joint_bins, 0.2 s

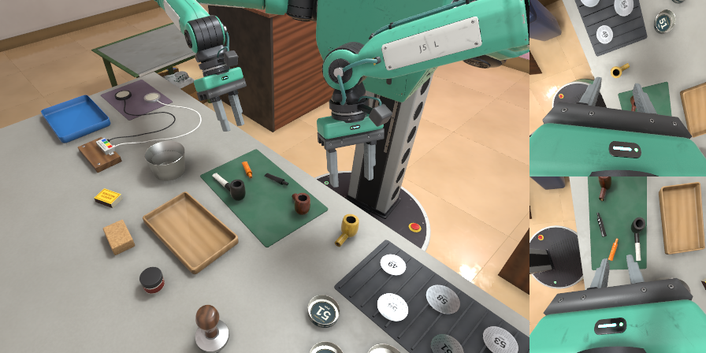R joints 101 56 -99 124 -83 59 -20, 503 -147 134, 14 44 -89, 99 -9 11, 33. L joints 128 31 -126 119 100 -76 130, 509 182 151, 15 26 -95, 80 -60 -3, 60. Torso joints 540. Camera 1020 418 644, -55 -50 -67, -65 76 -3

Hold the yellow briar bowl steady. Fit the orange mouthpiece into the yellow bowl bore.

127 133 122 141 109 117 169 77 122 118 123 128 124 132 152 138 129
